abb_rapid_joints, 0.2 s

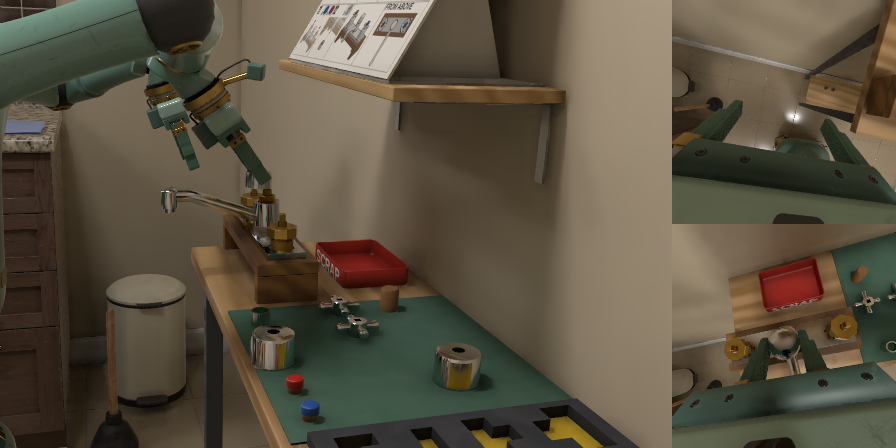R joints 125 21 -106 114 -137 92 69, 537 -49 159, 57 0 -82, 0 -100 0, 39. L joints 72 68 -48 129 112 -117 -88, 473 309 120, 34 0 -94, 0 -100 0, 110. Torso joints 231. Base. Camera 298 -1183 385, 30 92 -25, 95 -30 4
T_ROB_R: MoveAbsJ [125.4,21.3,-105.6,114.5,-136.7,92.0,69.4], vmax, fine, tool0;
T_ROB_R: g_MoveTo 39.2;
T_ROB_L: MoveAbsJ [71.7,68.3,-47.9,129.2,112.0,-116.9,-87.6], vmax, fine, tool0;
T_ROB_L: g_MoveTo 110.0;
Set_torso [231.1];
Set_base [0.0,0.0,0.0];

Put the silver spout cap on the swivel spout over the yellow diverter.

T_ROB_R: MoveAbsJ [124.8,21.2,-105.7,112.2,-136.7,90.9,68.1], vmax, fine, tool0;
T_ROB_R: g_MoveTo 1.2;
